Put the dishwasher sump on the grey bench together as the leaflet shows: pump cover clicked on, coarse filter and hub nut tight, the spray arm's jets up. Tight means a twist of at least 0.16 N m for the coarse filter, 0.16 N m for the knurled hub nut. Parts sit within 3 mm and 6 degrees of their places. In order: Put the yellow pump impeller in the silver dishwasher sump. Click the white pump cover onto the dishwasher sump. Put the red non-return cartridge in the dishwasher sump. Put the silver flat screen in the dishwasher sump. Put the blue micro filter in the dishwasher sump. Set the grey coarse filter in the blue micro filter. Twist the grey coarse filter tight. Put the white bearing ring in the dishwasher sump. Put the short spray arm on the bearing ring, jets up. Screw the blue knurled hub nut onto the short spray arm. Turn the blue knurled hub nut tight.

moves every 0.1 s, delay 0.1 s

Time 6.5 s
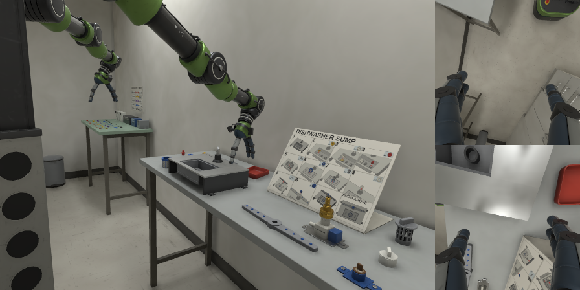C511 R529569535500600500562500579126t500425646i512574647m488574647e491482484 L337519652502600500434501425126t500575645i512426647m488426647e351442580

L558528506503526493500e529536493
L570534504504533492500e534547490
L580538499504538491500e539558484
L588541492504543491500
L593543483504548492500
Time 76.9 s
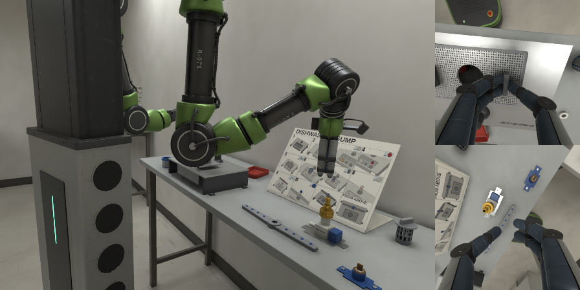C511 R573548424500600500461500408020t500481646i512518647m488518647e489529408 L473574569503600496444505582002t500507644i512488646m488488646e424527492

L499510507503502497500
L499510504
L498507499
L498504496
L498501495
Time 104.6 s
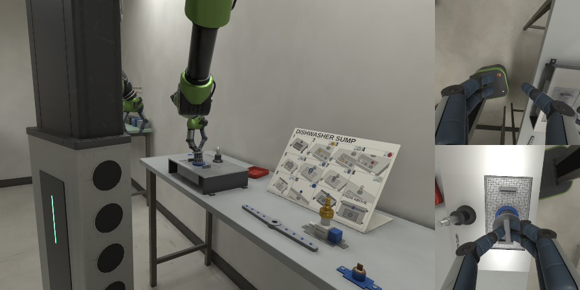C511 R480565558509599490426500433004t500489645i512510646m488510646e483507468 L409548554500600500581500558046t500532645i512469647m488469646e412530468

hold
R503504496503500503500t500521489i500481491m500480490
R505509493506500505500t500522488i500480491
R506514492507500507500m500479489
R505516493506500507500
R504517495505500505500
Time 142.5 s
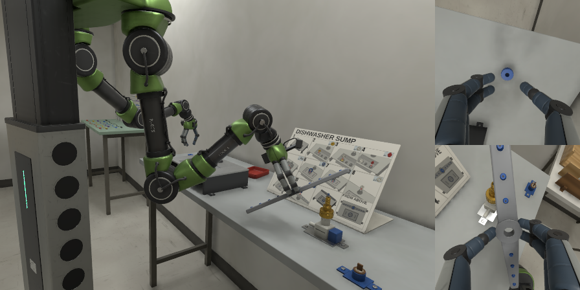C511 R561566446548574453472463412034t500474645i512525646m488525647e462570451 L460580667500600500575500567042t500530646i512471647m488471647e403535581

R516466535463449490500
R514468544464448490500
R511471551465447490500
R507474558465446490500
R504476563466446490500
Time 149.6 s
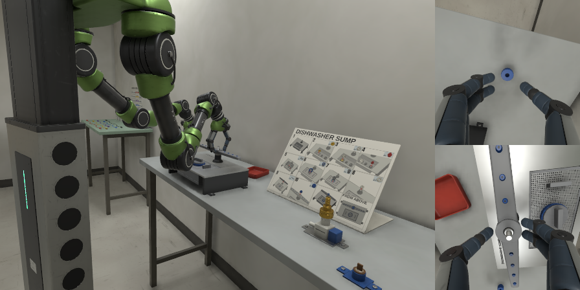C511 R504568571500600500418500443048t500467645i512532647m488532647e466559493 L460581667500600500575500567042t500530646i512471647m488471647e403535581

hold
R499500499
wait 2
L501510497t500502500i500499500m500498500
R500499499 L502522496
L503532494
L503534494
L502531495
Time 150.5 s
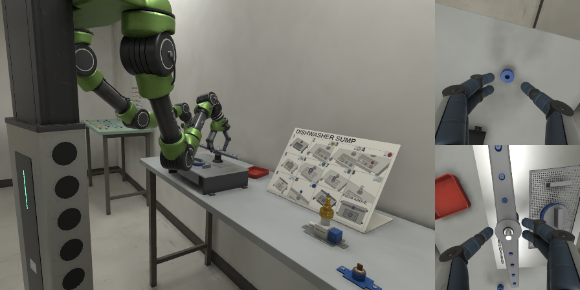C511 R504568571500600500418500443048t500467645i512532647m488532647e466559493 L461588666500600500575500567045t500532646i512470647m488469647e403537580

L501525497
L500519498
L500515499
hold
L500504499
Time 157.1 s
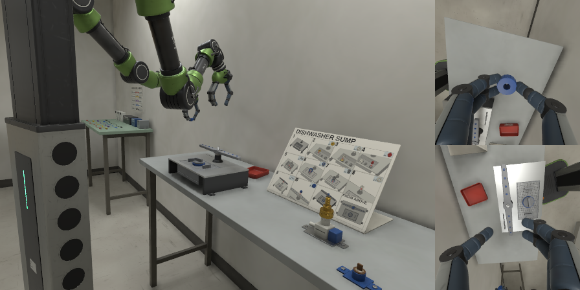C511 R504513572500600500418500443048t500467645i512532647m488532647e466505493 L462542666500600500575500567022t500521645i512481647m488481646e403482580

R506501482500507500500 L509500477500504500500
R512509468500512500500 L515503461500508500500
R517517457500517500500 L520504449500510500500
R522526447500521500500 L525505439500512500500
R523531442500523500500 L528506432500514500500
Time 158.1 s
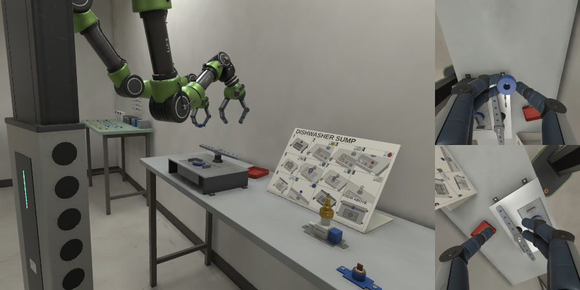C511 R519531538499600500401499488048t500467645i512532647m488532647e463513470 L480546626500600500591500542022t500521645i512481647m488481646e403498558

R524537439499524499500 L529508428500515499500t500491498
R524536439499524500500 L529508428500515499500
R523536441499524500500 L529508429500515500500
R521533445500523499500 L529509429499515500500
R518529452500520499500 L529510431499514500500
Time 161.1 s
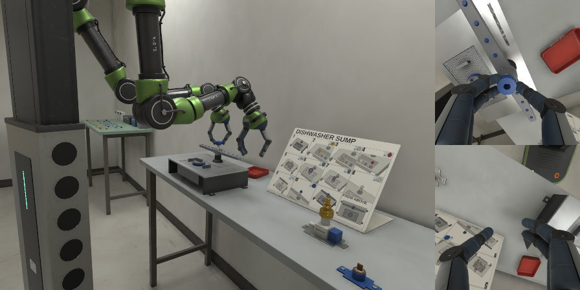C511 R536555500500600500409500541048t500467645i512532647m488532647e455516452 L504559571498600498600502503022t500521646i512481647m488481646e408504537

L499508499
L499507499
hold
R499500500
Lt500490497
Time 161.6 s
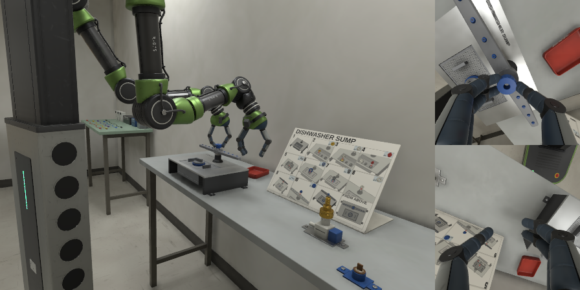C511 R535555500500600500409500541048t500467645i512532647m488532647e455516452 L504562571498600498600502504022t500520646i512481647m488481646e408504537

Lt500489496i500511497m500509497
Lt500488496m500510497
Lt500487495i500512496m500510496
L499500499500509501500t500485494i500515495m500513495
L499499499501523502500t500484494i500516495
L499499499501541503500m500513495
L499499498502555504500t500487495i500514496m500511496
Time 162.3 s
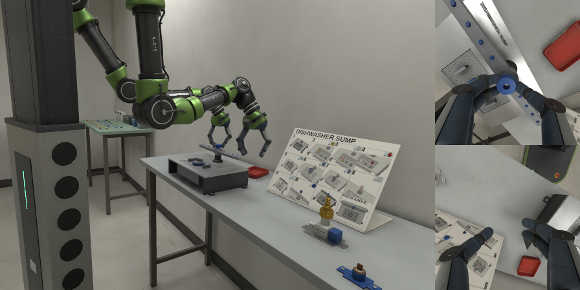C511 R536555500500600500409500541048t500467645i512532647m488532647e455516452 L504562571496600500598504483021t500520645i512481647m488481646e410502538

L499499498503564504500t500489496i500512496m500509497
L499499498504569504500
L498498498504571503500
L498498499503572502500
L498498499501571501500t500488496i500513495m500512496
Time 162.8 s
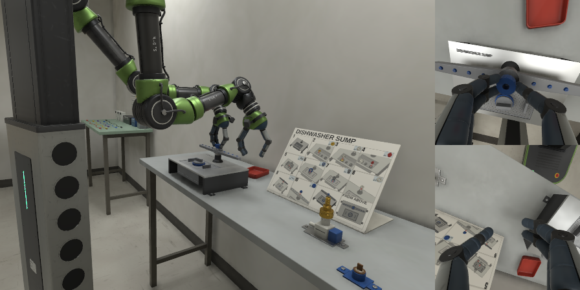C511 R536555500500600500409500541048t500467645i512532647m488532647e455516452 L504562570495599511544512411022t500520645i512481647m488480646e421493544

L498498500500571500500t500486495i500515494m500513495
L498498500500571500500t500485495i500516494m500515495
L498498501500571500500
L498498501500571500500
L499498501500571500500
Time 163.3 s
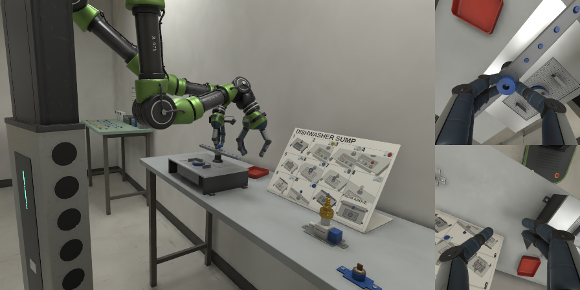C511 R535555500500600500409500541048t500467645i512532647m488532647e455516452 L503562571506599511458512410021t500519645i512481647m488481646e430484547

L499498501501572500500
L500498501501572500500
L500498501501572500500
L500498501501572500500
L501498501501572499500
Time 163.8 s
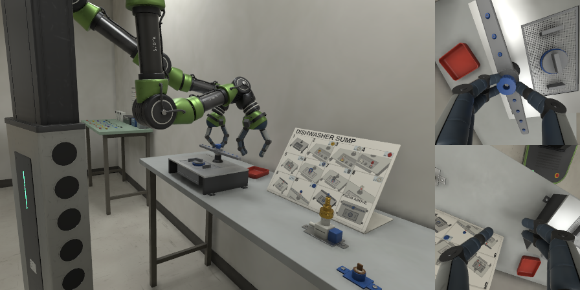C511 R535555501500600500409500541048t500467645i512532647m488532647e455516452 L503562571512599500402512487021t500520645i512482647m488481646e437476545

L501498500501572499500
L501498500502572499500
L501498500502572498500
L501498499501572498500
L502499499501572498500
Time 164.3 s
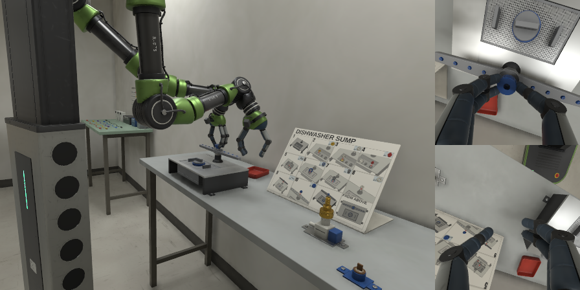C511 R536555501500600500409500541048t500467645i512532647m488532647e455516452 L504562572506599488444513582021t500520645i512482647m488482646e429489538

L502499499501572498500
L501498498501572498500
L501498498501572498500
L501499498500572498500
L501499498500568498500
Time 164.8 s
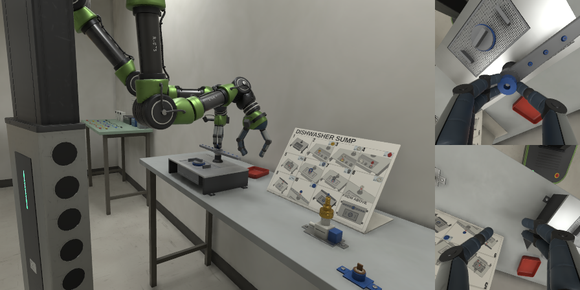C511 R536555500500600500409500541048t500467645i512532647m488532647e455516452 L504562571493599488539514591021t500521645i512482647m488482646e418498535

L501499498500562498500
L501498498500548498500
L500498499500530498500
L500498499
hold
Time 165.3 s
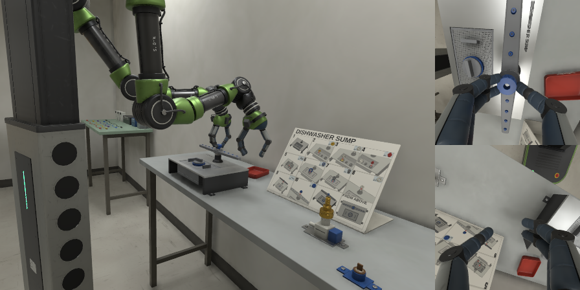C511 R536555500500600500409500541048t500467645i512532647m488532647e455516452 L504562571489599494584513553021t500521645i512482647m488482646e414500536

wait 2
Lt500488496i500511496m500510496
Lt500496499i500504499m500503499
Lt500501500i500499500m500499500
Lt500502500i500498500m500498500
Lt500504500i500497499m500498499
Lt500504500i500497499m500497499
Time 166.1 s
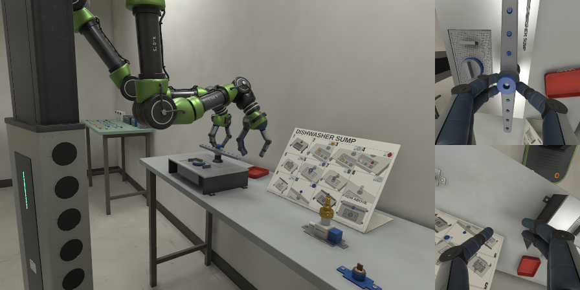C511 R536555500500600500409500541048t500467645i512532647m488532647e455516452 L504562571490599494585512551026t500522645i512479648m488479647e414501536

Lt500506500i500493499m500494500
Lt500503500i500493499
Li500496499
Li500499500
L499500500500497500500i500501500
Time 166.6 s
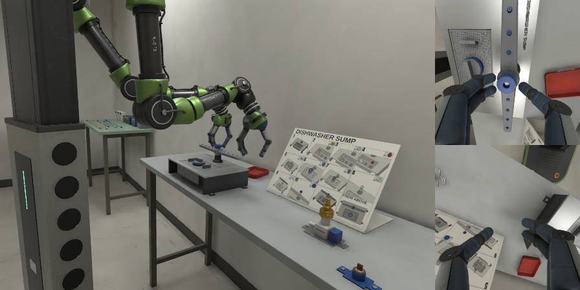C511 R536555500500600500409500541048t500467645i512532647m488532647e455516452 L505562571489599494585512551037t500527645i512472646m488474647e414500536

L498500500500484500500
L497500501500468500500
L497500501500450500500
L497499501500438500500
L498499501501431500500
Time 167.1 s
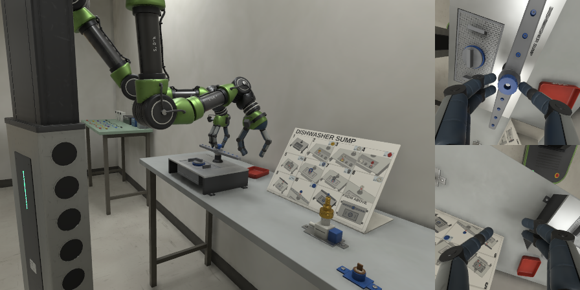C511 R536555500500600500409500541048t500467645i512532647m488532647e455516452 L504563571493599488553514584037t500527645i512473646m488474647e416499535

L498499501501428500500
L498499501502427500500
L497499501502427500500
L497499501501427501500
L497498500501427501500
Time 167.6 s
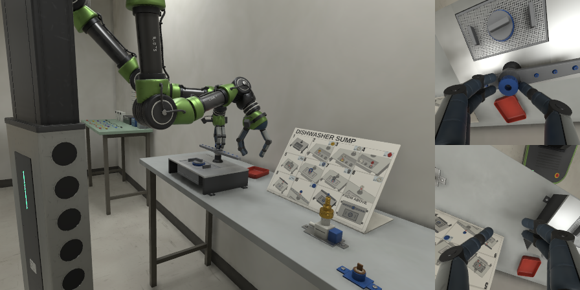C511 R536555500500600500409500541048t500467645i512532647m488532647e455516452 L504563571505599488466513593037t500527645i512473646m488473647e424493536

L497498500500427501500
L497498499500427501500
L497498499500427501500
L497498499500427501500
L497498499500427501500
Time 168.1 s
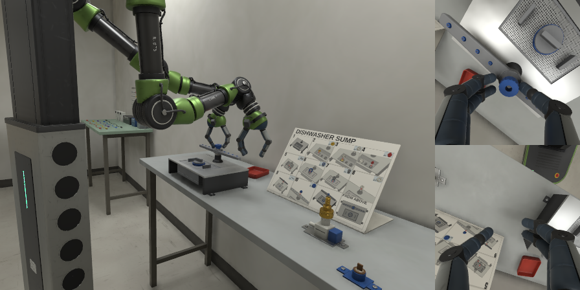C511 R536555500500600500409500541048t500467645i512532647m488532647e455516452 L504563571513599499401513509037t500527645i512473646m488473647e436479543

L496498499500427501500
L497498498499427501500
L497498498499427500500
L498498499499427500500
L498499498499427500500
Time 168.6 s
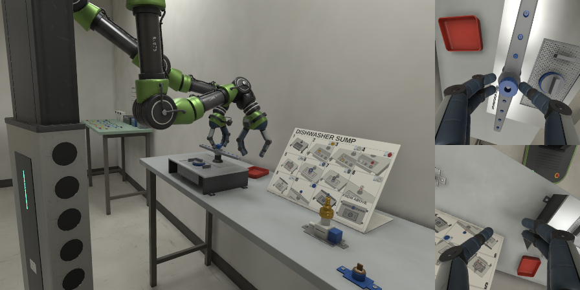C511 R536555500500600500409500541048t500467645i512532647m488532647e455516452 L504563571507599511441513420037t500527645i512473646m488473647e434480547

L498499499499427500500
L498499499499427500500
L499499499499427499500
L499499499499427499500
L499499499500427499500
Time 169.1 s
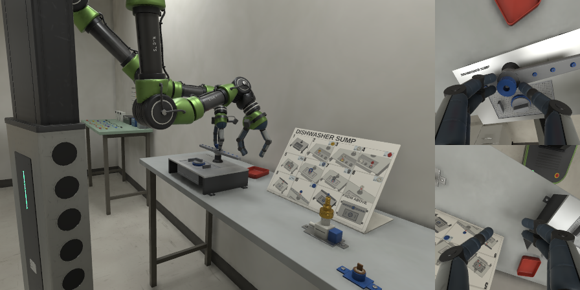C511 R536555500500600500409500541048t500467645i512532647m488532647e455516452 L504563571496599512529513405037t500527645i512473646m488473647e425489545

L499499500500427499500
L500499500500428499500
L500499500500429499500
L500498500500433498500
L500499500500442498500
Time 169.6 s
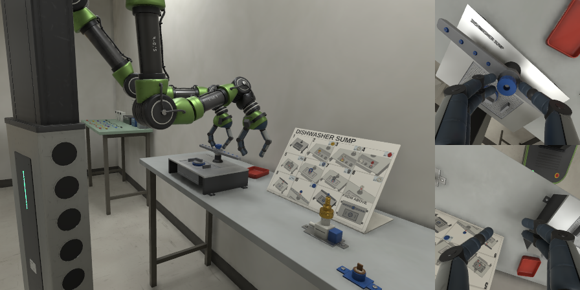C511 R536555500500600500409500541048t500467645i512532647m488532647e455516452 L504563571486599502598514484037t500527645i512473646m488473647e415499539

L500499500501460498500
hold
hold
L499499499500497500500
hold
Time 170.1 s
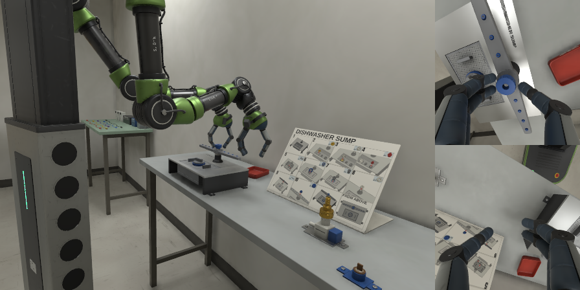C511 R536555500500600500409500541048t500467645i512532647m488532647e455516452 L505563571488599498598512518037t500527645i512473646m488473647e413500537

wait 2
Lt500496500i500504500m500505500
hold
Li500504501m500505500
Lt500496501i500504501m500505500
Lt500496501i500505500m500505500
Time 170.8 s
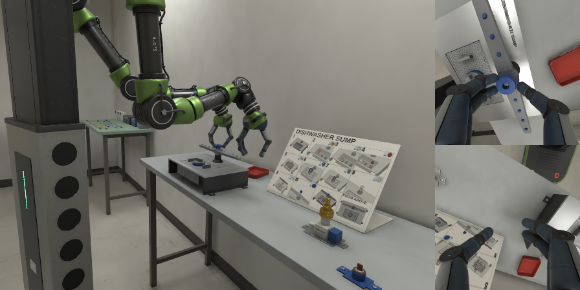C511 R536555500500600500409500541048t500467645i512532647m488532647e455516452 L505563571488599498597512519029t500524645i512477647m488478647e413500537

Lt500496501i500506500m500505500
Lt500494500i500501500m500501500
Lt500493497i500506498m500505498
Lt500487494i500511496m500510496
Lt500483492i500516494m500515494
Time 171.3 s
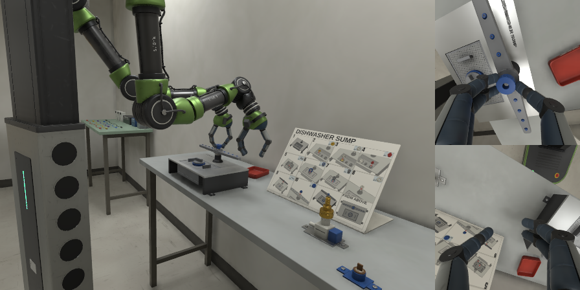C511 R536555500500600500409500541048t500467645i512532647m488532647e455516452 L505563571488599498597512519022t500520645i512479647m488481647e413500537

L498499500500509500500m500514495
L498498499500524500500
L498498499500542500500
L498498498500557500500
L498498498500566499500
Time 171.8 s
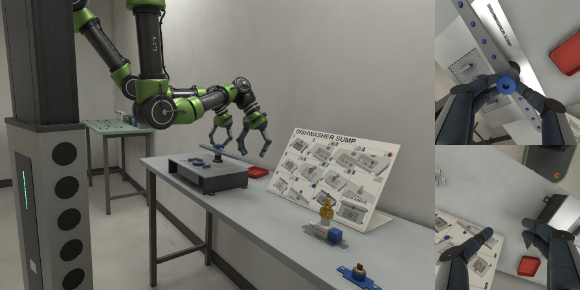C511 R536555500500600500409500541048t500467645i512532647m488532647e455516452 L504563571487599501599513490021t500519645i512480647m488482646e414500538

L498498499499571499500
L498498499499573499500
L498498499499574500500
L498498499499574500500
L498498500498573500500
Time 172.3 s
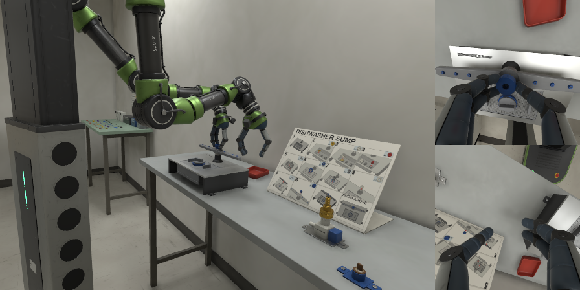C511 R535555500500600500409500541048t500467645i512532647m488532647e455516452 L504563570495599513536514408021t500519645i512480647m488482646e422492544

L498498500498573500500
L499498500499573500500
L499498500499574501500
L499498500500574501500
L499498499500574501500
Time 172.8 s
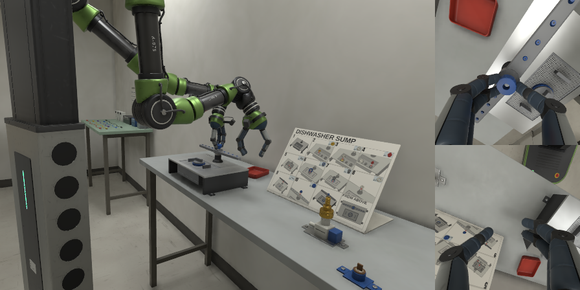C511 R535555500500600500409500541048t500467645i512532647m488532647e455516452 L503563571508599510440513421021t500520645i512480646m488483646e433480547

L499498499500573501500
L499498499500573501500
R499499499 L500498499500574501500
L500498499501574501500
L500498499501574500500
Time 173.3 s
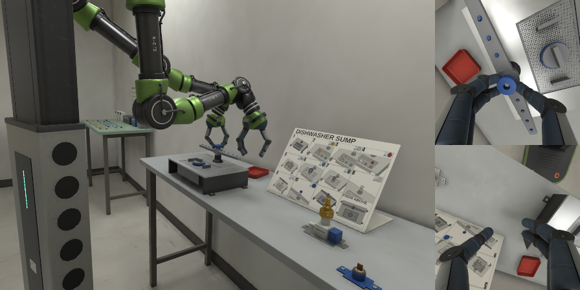C511 R535555501500600500409500541048t500467645i512532647m488532647e455516452 L503563572513599498401513510021t500520645i512481646m488483646e436479543

L500498498501574500500i500513496m500510497
L500498498501574500500
L500498498501574500500
L500499498502574500500
L499499498502574499500
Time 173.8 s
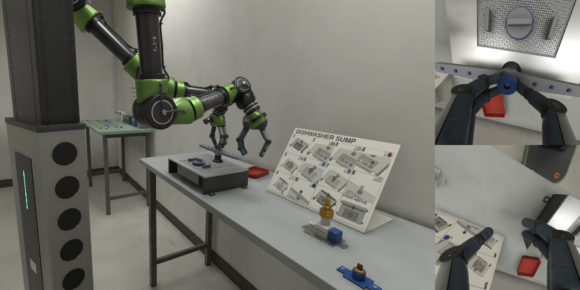C511 R536555501500600500409500541048t500467645i512532647m488532647e455516452 L504563572506599488449514585021t500521645i512481647m488484646e429488538

L499499498501574499500
L499499498501574499500
L499499498501573499500
L499499498501570499500
L499499498501564498500
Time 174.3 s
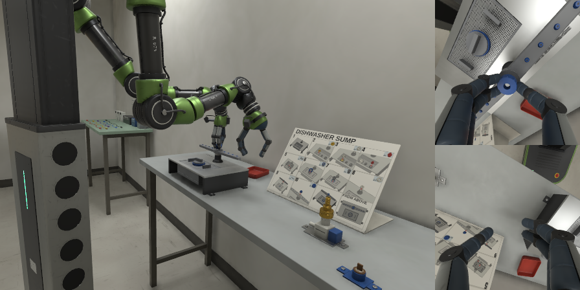C511 R536555500500600500409500541048t500467645i512532647m488532647e455516452 L504563571493599488546514588021t500521645i512481647m488484646e418498535

L499499499501550498500
L499498499500531498500
L499498500
hold
hold
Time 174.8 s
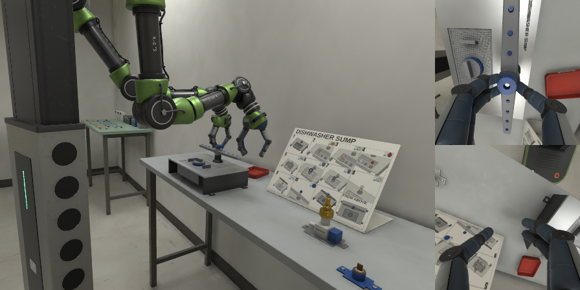C511 R536555500500600500409500541048t500467645i512532647m488532647e455516452 L504563571489599494585512551021t500520645i512481647m488483646e414501536

hold
Lt500487496i500510497m500508497
Lt500496499i500504499m500503499
Lt500501500i500499500m500499500
Lt500502500i500498500m500498500
Lt500503500i500497500m500497500
Lt500504500i500496500m500496500
Lt500506500i500495500m500492500
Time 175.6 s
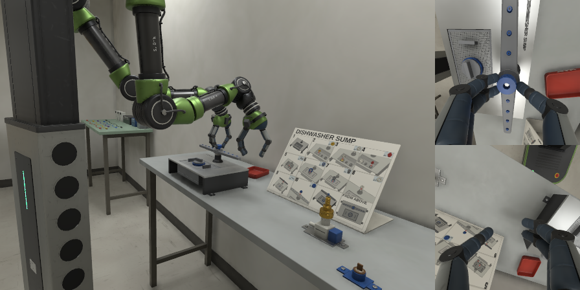C511 R536555500500600500409500541048t500467645i512532647m488532647e455516452 L504563571490599494585512551028t500524645i512477647m488480647e414500536

Lt500503500i500496499m500494500
hold
hold
L498500499500497500500
L498500500500484500500
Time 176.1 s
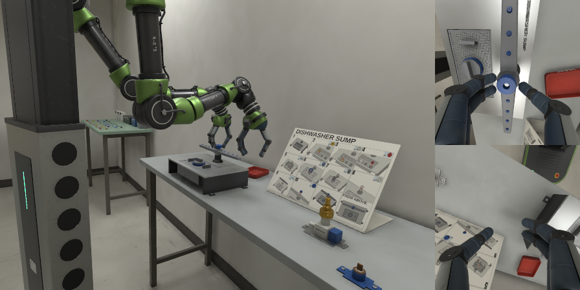C511 R536555500500600500409500541048t500467645i512532647m488532647e455516452 L504563571490599493585512551037t500527645i512473646m488474647e414501536

L498500500500468500500
L498499501500450500500
L498499501500438500500
L498498501501431500500
L498499501501428500500
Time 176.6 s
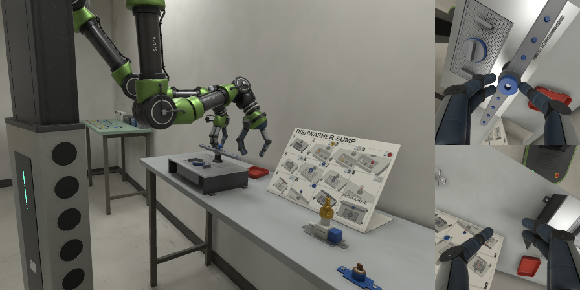C511 R536555500500600500409500541048t500467645i512532647m488532647e455516452 L504563571495599487536514592037t500527645i512473646m488474647e418498535

L498498500501427500500
L497499501501427501500
L497498500501427501500
L497498500501427501500
L497498500501427501500
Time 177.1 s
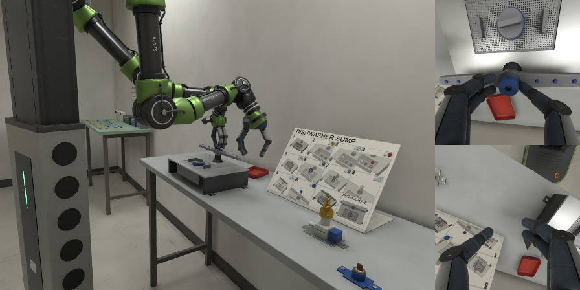C511 R536555500500600500409500541048t500467645i512532647m488532647e455516452 L504563571508599490439513578037t500527645i512473646m488474647e429489538

L497498499500427501500
L496498499500427501500
L496498499500427501500
L497498499500427501500
L497498499500427501500
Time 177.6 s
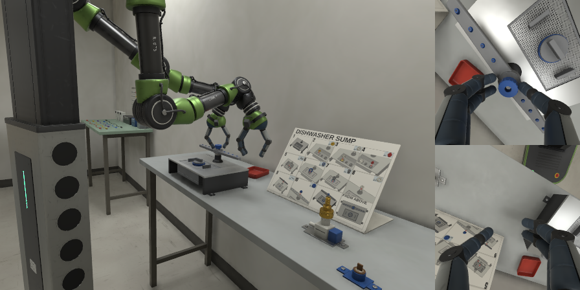C511 R536555500500600500409500541048t500467645i512532647m488532647e455516452 L504563571513599502402513488037t500527645i512473646m488474647e437477544

L497498498499427501500
L497498498499427500500
L498498499499427500500
L498499499499427500500
L498499499499427500500
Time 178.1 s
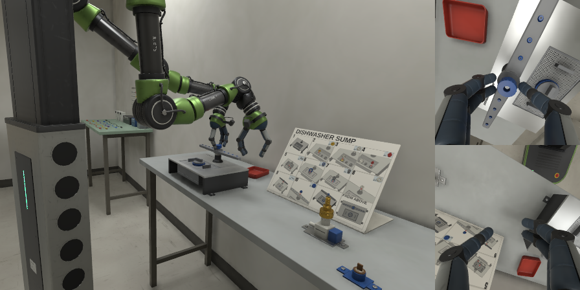C511 R536555500500600500409500541048t500467645i512532647m488532647e455516452 L504563571505599512459513410037t500527645i512473646m488474647e432482547

L498499499499427499500
L499499498499427499500
L499499499499427499500
L499499499499427499500
L499499500500427499500
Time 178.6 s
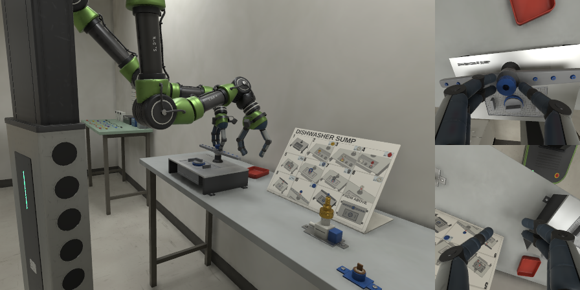C511 R536555500500600500409500541048t500467645i512532647m488532647e455516452 L504563571492599510556513418037t500527645i512473646m488474647e420494543

L500499500500427499500
L500499500500428499500
L500499500500434499500
L500499500501442498500
L500499500501460498500
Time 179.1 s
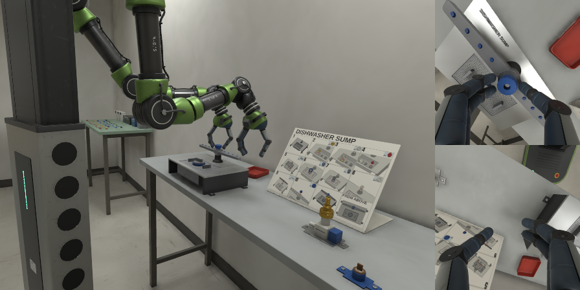C511 R536555500500600500409500541048t500467645i512532647m488532647e455516452 L504563571487599500599513500037t500527645i512473646m488474647e414500538

hold
hold
hold
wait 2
Lt500495500i500504500m500505500
hold
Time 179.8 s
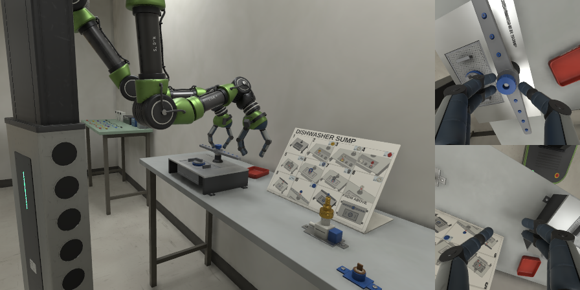C511 R536555500500600500409500541048t500467645i512532647m488532647e455516452 L504563571488599498598512519036t500527645i512473646m488474647e413501537

Li500504500m500505500
Lt500496500i500504500m500505500
Lt500496500i500504500m500505500
Lt500495500i500504500m500505500
Lt500498499i500501500m500503499
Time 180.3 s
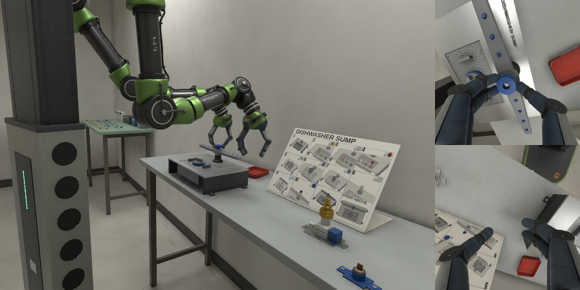C511 R536555500500600500409500541048t500467645i512532647m488532647e455516452 L504563571488599498598512518023t500520645i512479646m488481647e413501537

Lt500491497i500506498m500507497
Lt500485494i500511496m500512495
Lt500483493i500513496m500513495
L498499499500508500500
L498498499500524500500m500513496
L498498498500542501500
L498499498500557500500i500512496
L498499498499566500500
